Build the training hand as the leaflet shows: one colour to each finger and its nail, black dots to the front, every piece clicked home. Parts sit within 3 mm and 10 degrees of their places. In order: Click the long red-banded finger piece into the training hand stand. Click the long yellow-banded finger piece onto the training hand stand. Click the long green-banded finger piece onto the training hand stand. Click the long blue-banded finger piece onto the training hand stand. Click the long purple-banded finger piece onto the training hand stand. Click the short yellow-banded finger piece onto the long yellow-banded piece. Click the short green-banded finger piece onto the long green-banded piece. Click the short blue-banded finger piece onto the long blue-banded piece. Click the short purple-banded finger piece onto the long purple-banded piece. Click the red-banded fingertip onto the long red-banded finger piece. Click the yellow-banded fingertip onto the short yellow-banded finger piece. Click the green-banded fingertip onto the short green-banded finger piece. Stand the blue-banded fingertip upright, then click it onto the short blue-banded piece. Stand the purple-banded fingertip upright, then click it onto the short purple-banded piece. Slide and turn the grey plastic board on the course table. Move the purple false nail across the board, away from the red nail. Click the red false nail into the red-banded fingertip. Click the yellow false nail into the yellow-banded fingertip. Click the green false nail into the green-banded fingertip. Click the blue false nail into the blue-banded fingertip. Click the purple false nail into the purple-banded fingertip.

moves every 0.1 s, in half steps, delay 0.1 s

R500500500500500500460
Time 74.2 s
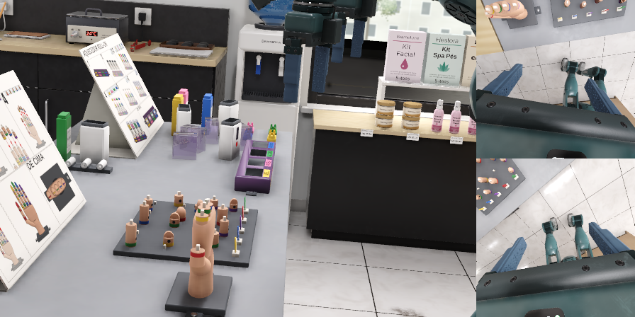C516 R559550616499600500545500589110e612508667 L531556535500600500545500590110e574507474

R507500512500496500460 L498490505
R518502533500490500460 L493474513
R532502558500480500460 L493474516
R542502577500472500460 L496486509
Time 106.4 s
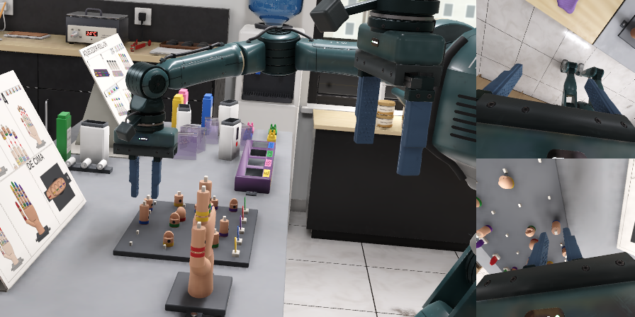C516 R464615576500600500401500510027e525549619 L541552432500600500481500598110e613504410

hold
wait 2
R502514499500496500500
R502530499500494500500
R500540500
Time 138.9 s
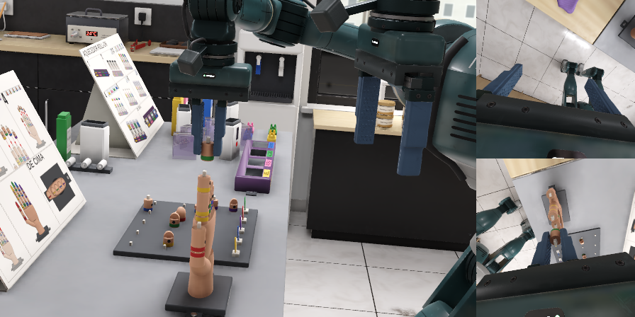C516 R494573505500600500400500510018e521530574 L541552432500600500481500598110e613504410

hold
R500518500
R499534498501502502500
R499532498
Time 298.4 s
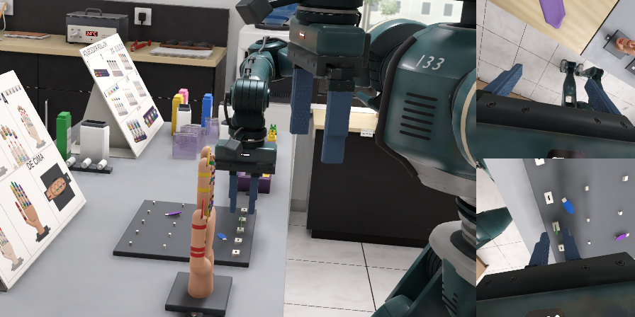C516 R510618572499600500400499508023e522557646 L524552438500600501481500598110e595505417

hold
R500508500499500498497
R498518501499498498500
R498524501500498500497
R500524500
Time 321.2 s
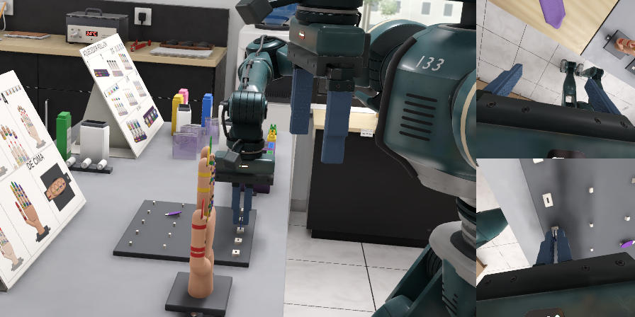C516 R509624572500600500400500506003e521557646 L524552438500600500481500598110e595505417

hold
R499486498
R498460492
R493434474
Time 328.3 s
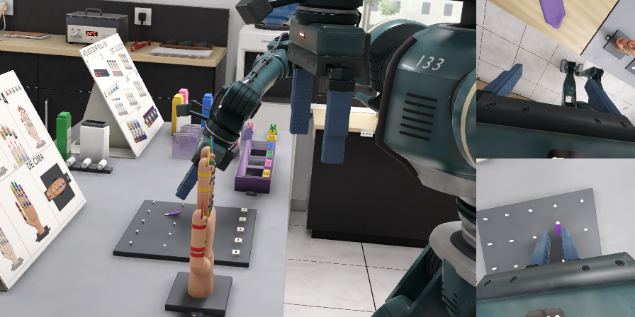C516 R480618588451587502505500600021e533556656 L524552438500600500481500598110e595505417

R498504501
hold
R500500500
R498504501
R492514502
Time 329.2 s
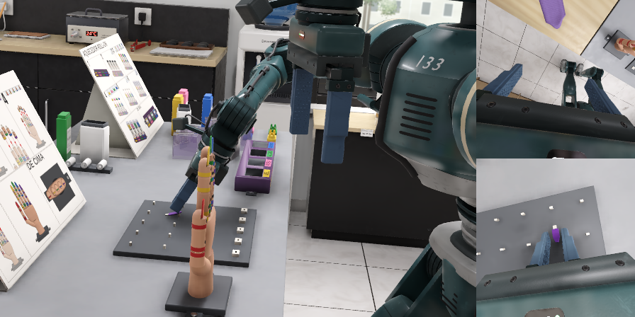C516 R477624589450586503506500600021e532559655 L524552438500600500481500598110e595505417

R495510498
R497504499
hold
hold
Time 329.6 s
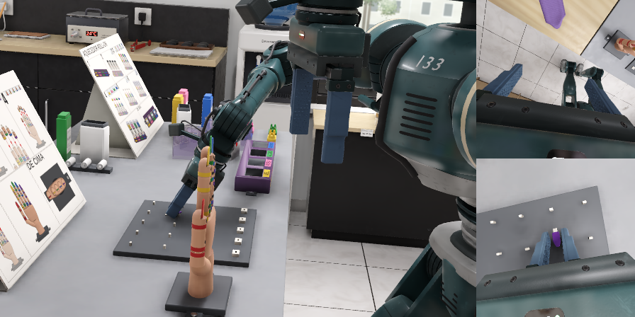C516 R476627589450586503506500600021e531559654 L523552438500600500481500598110e595505417

R500500500500500500497
hold
R500500500500500500497
hold
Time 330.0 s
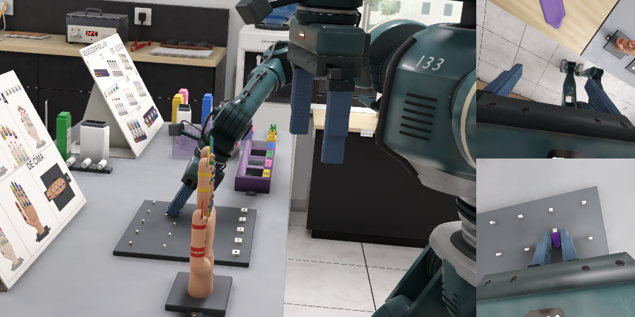C516 R476627589450586503506500600015e531559655 L524552438500600500481500598110e595505417

R500500500500500500497
hold
R500500500500500500497
hold
R507490496499500494500
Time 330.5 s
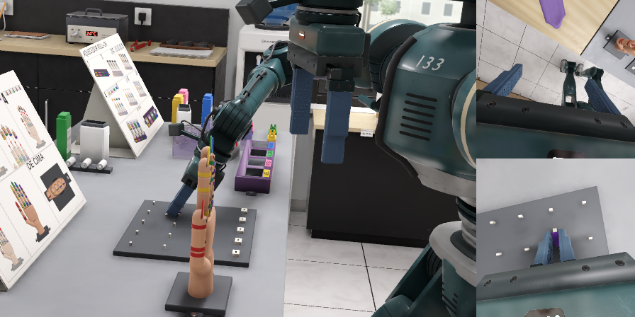C516 R476627589450586503506500600012e531559655 L524552438500600500481500598110e595505417

R519472489499500482500
R537466480498500462500
R555476472496502438500e467476477
R565486469494502423500
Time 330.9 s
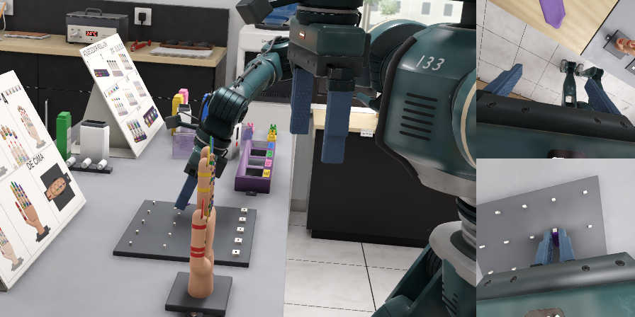C516 R481622586468595502506500600012e530557654 L524552438500600500481500598110e595505417

R568486465493500417500
R568488465492500415500
R567490468492502415500
R567496468494502419500
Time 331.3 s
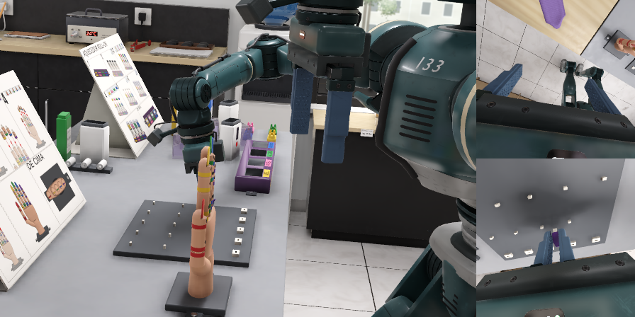C516 R496619580527596498507500600012e521556646 L524552438500600500481500598110e595506417

R567500463493502421500
R556510469494500439500
R533522482496500468500
R514524492
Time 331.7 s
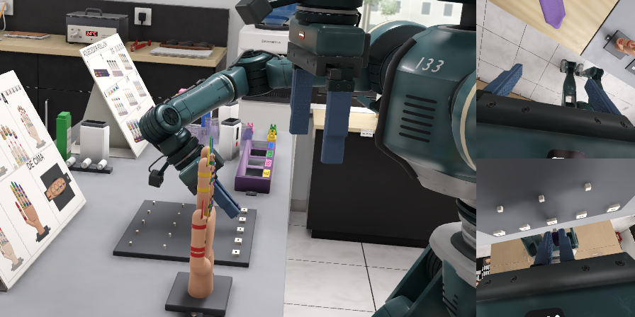C516 R508620573569572495507500600012e514563636 L523552438500600500481500598110e595506417

hold
R500504500
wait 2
R500502500
R500504500
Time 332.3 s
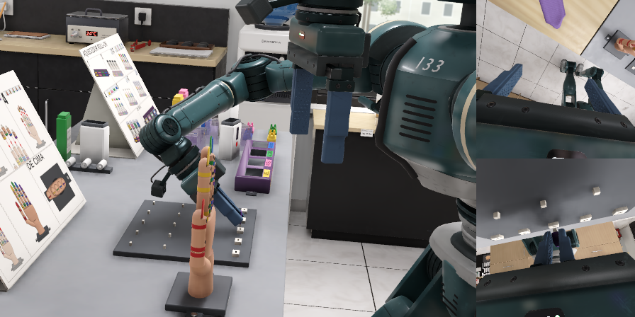C516 R509623573570571495508500600012e514566634 L524552438500600500481500598110e595506417

R502504499
R502506499
R500506500
R498506501
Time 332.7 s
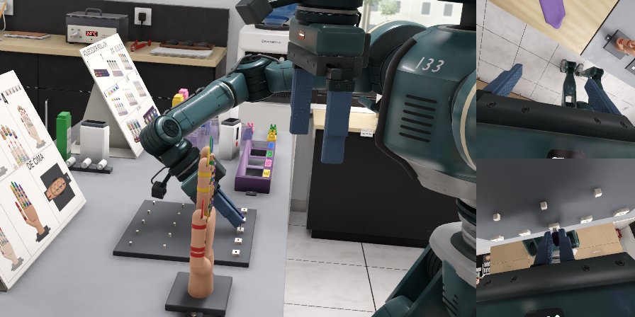C516 R509624572570571495508500600012e514566634 L524552438500600500481500598110e595506417

hold
hold
hold
R500502500
R500504500
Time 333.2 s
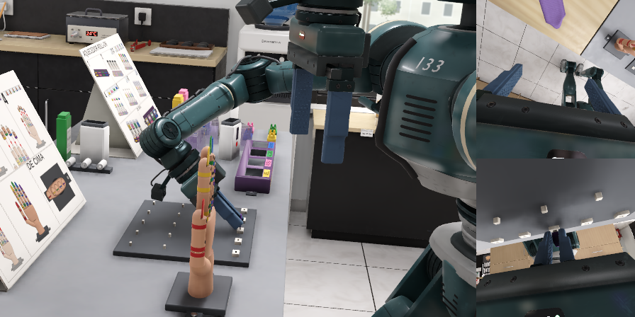C516 R509625573570571495508500600012e514566634 L524552438500600500481500598110e595506417

hold
hold
hold
R500500500500500500509
hold
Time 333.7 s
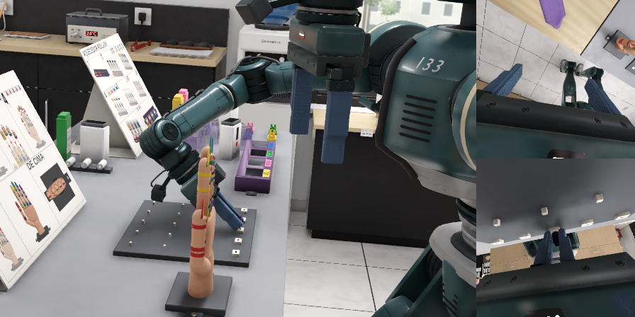C516 R509625573570571495508500600012e514567634 L524552438500600500481500598110e595506417

hold
hold
R500486500
R500462500501496502500e497476504
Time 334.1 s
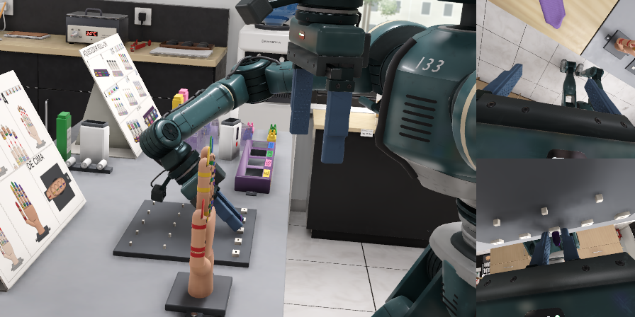C516 R509625573570571495508500600021e514567634 L524552438500600500481500598110e595506417

R499456503500482509500
R498472505499460519500
R499488507497444527500
R498496508494438531500
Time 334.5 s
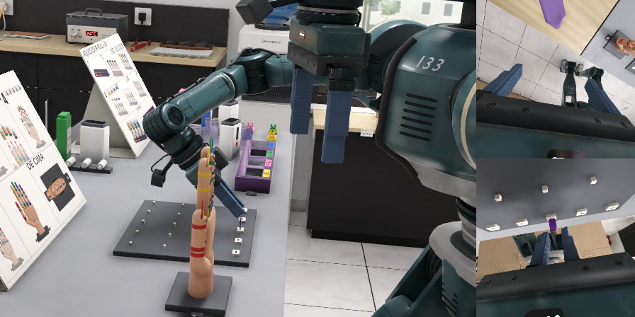C516 R509618573565576504493500600021e513562634 L524552438500600500481500598110e595506417

R497498506491438530500
R497498504488438527500
R496498502482438526500e503480510
R497500499481440524500
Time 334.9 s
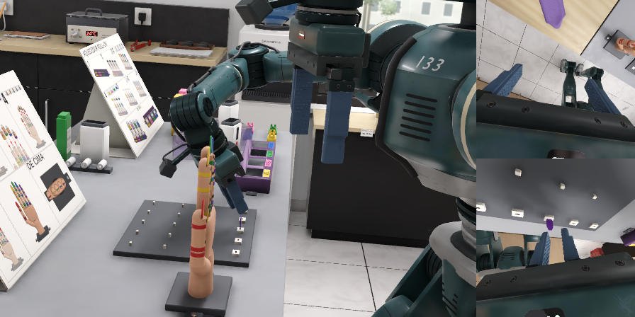C516 R509617574540589524449500586021e511559632 L524552438500600500481500598110e595506417

R498500496478440521500
R500498496476438518500
R500498496475438516500
R503500494471440514500
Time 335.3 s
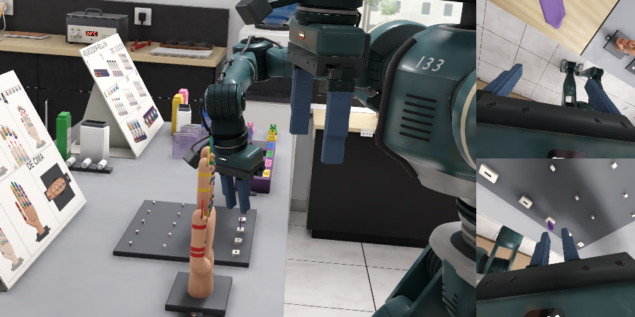C516 R508617574514597521416501555021e514556637 L523552438500600500481500598110e595506417

R507504492471444509500
R510508492474450507500
R506508494481464503500
R504504498491482500500
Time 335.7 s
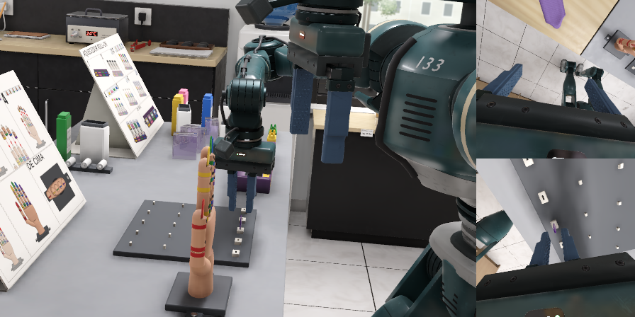C516 R509618573500600504401500516021e520557645 L524552438500600500481500598110e595506417

hold
hold
R500512500500500500496
R498524501500498500500
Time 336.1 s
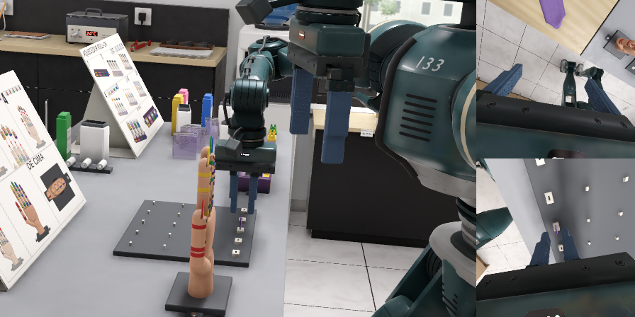C516 R510618572500600500400500508021e522557647 L524552438500600500481500598110e595506417

R498526501
R500522500
hold
R500504500
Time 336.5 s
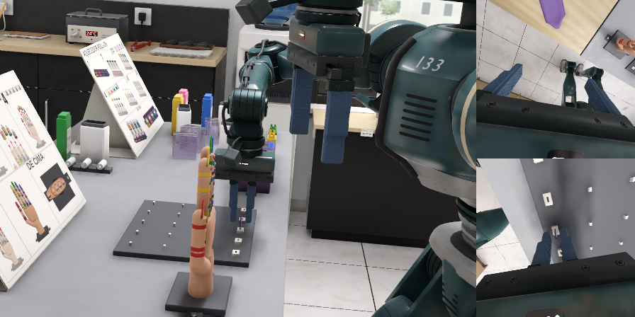C516 R510623572500600500400500507017e522559646 L523552438500600500481500598110e595506417

hold
hold
R500500500500500500483
hold
hold
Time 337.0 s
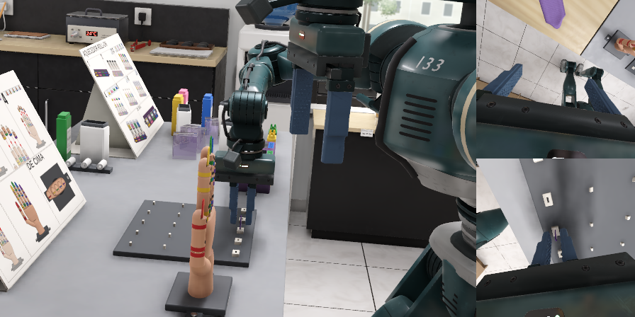C516 R510624572500600500400500507014e522559646 L524552438500600500481500598110e595506417

hold
R500496500
R500476496e495486496
R496450489e489474492
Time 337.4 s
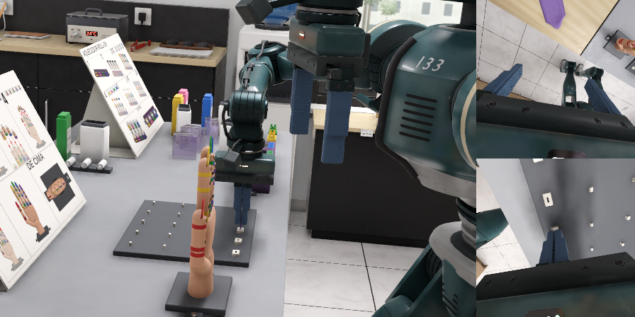C516 R510624572500600500400500507001e522559646 L524552438500600500481500598110e595506417

R491430466e472470474
R486418446e457470451
R482412430e448466435
R478410423e447460424
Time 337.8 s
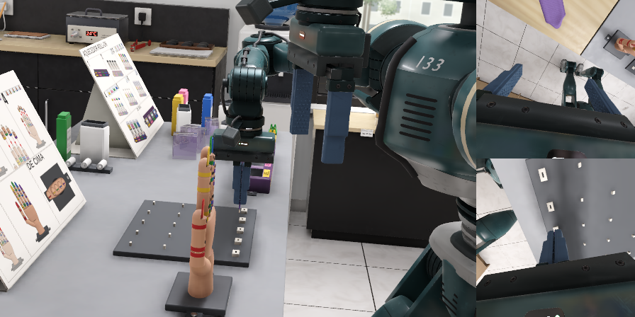C516 R508610566500600500400500507001e517553641 L524552438500600500481500598110e595505417

R478414419500502500500e452458417
R477416417e458458411
R478418414500502500500e465458407
R477418412e473452410
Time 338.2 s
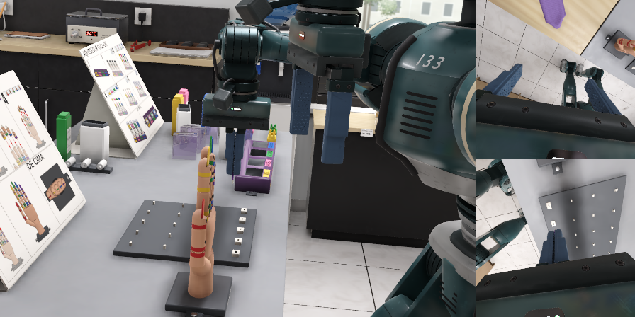C516 R504591549500600500400500508001e506545624 L524552438500600500481500598110e595505417

R476420411
R476424411500502500500
R479436416
R481450424e507448425
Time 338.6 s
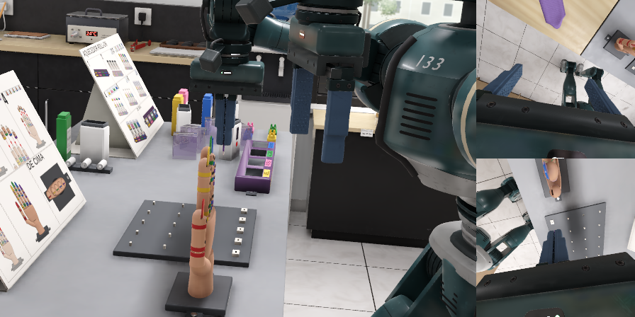C516 R499574530501600501400501509001e502535603 L524552438500600500481500598110e595505417

R484474442e509456442
R490496460
R494506481
R497504495
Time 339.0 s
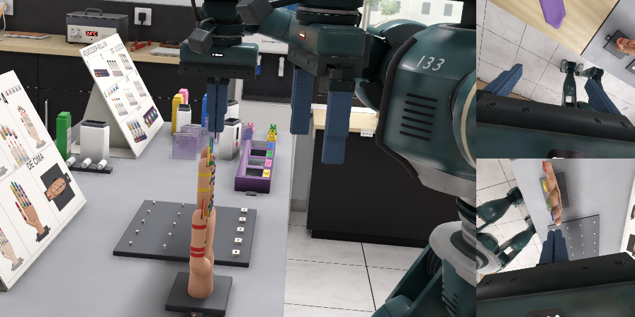C516 R496568516501600501400501509001e503528589 L524552438500600500481500598110e595505417

hold
hold
R503512501
R504522503
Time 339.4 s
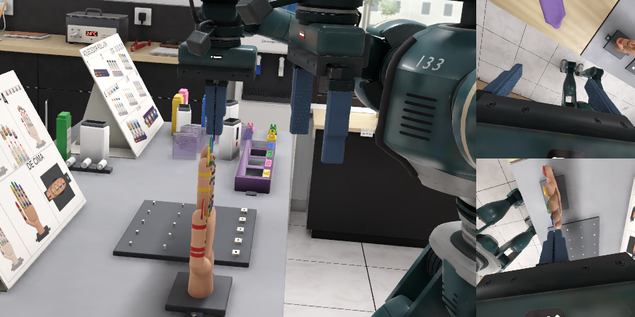C516 R496568516501600500400501509001e503528589 L524552438500600500481500598110e595505417

R502522504
R501516502
R498514501
R496514500
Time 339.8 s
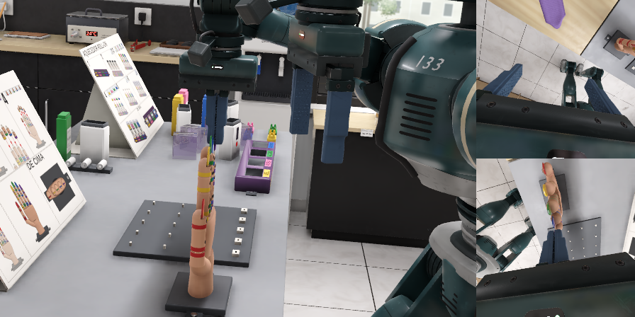C516 R497572516500600500400500509001e503530590 L524552438500600500481500598110e595505417

R496514500
R498512501
R500514500
R502514499
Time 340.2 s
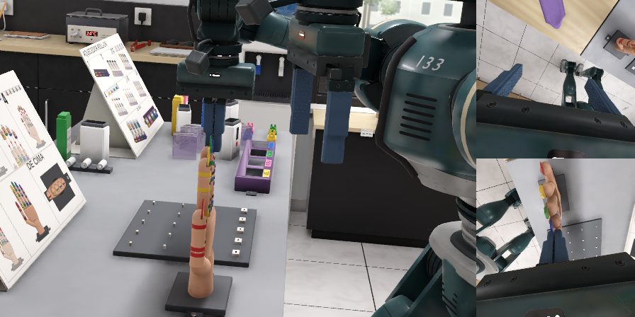C516 R496575516501600500400501509001e502531590 L524552438500600500481500598110e595505417

R502520499
R502524499500500500500
R500526500
hold
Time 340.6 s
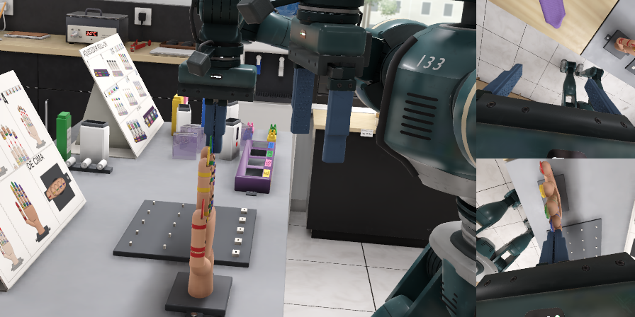C516 R496575516499600500400499509001e502532591 L524552438500600500481500598110e595505417

R499520498
R499516498
R499510498
R500506500
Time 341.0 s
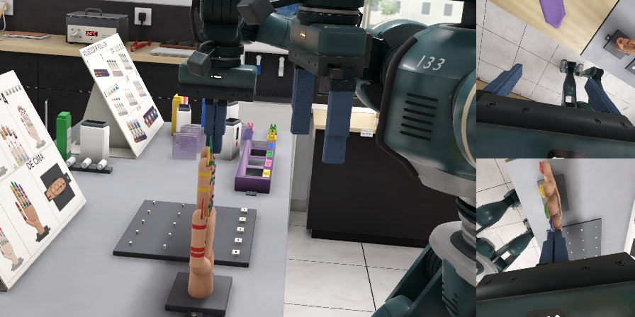C516 R496575516499600500400499509001e502532590 L524552438500600500481500598110e595505417

hold
hold
hold
hold
R502508499
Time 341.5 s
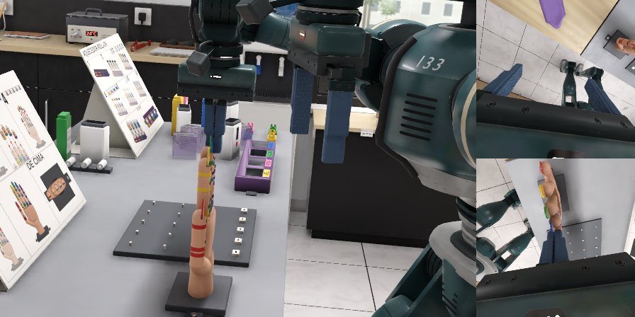C516 R496575516500600500400500509001e502532591 L524552438500600500481500598110e595505417

hold
R500508500
R499508498
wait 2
R498508501
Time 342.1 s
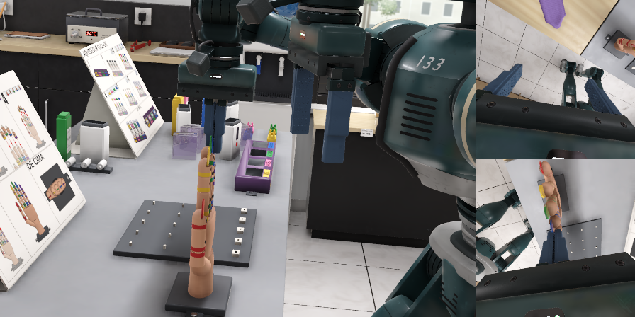C516 R496575516500600500400500509001e502532590 L524552438500600500481500598110e595505417

R499508503
hold
R501508502
R503508501
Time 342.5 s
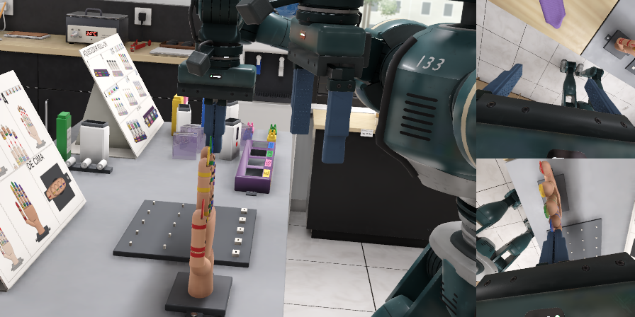C516 R496575516500600500400500509001e502532591 L524552438500600500481500598110e595505417

hold
R504508500
R504508498
R503508496
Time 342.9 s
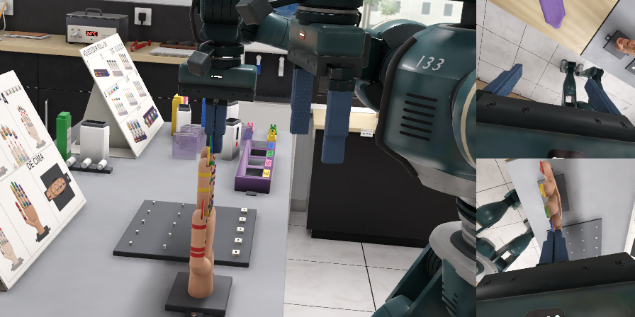C516 R496575516499600500400499509001e502532591 L524552438500600500481500598110e595505417

R500508496
hold
R500508496
hold
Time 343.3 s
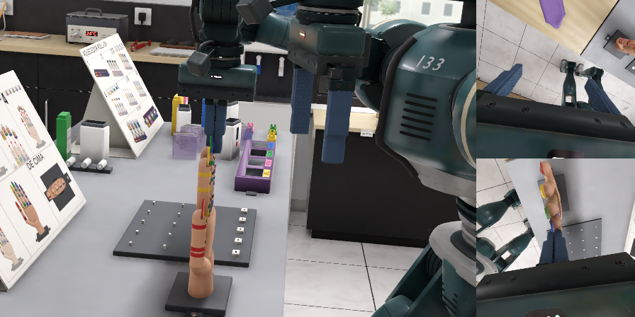C516 R496575516500600500400500509001e502532590 L524552438500600500481500598110e595505417

R496506497
R498502501
R500504500
R500508500
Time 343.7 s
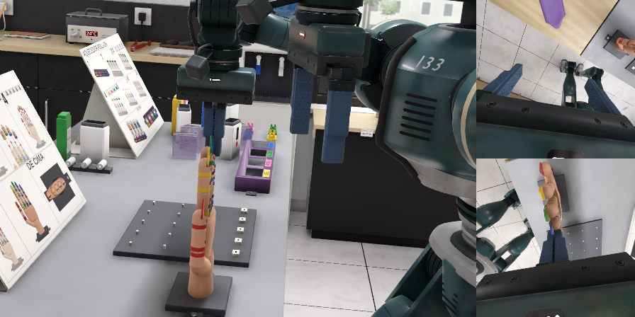C516 R496576516500600500400500509001e502532590 L524552438500600500481500598110e595505417

R500512500
R500514500
hold
R500516500
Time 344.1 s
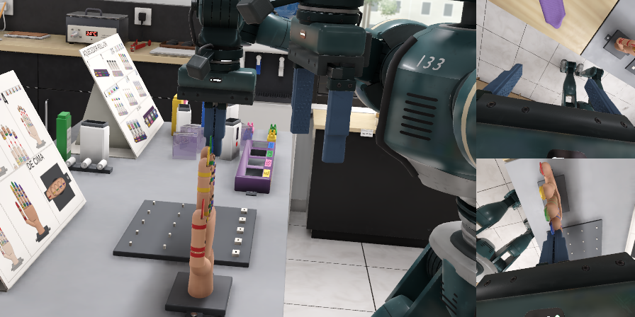C516 R496576516500600500400500509001e502533590 L524552438500600500481500598110e595505417

R499516498
hold
R498518501502500499500
hold
R497502499500500500500
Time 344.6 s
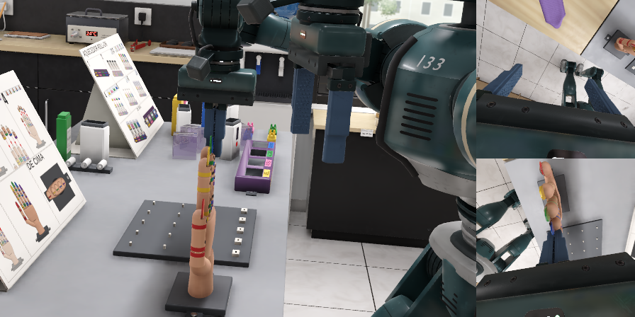C516 R496576516500600500400500509001e502533590 L524552438500600500481500598110e595505417

hold
hold
hold
hold
R499500498
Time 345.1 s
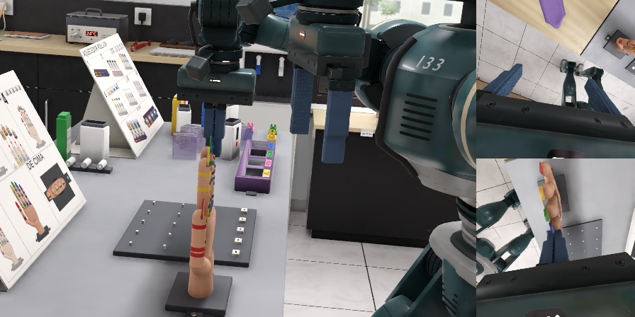C516 R496576516500600500400500509001e502533590 L524552438500600500481500598110e595505417

R499498498
hold
hold
R500496500
hold
R499494498
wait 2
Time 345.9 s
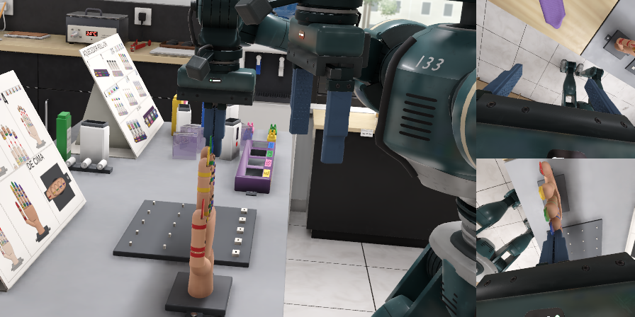C516 R496576516500600500400500509001e502533590 L523552438500600500481500598110e595505417

hold
R500500500500500500500
hold
hold
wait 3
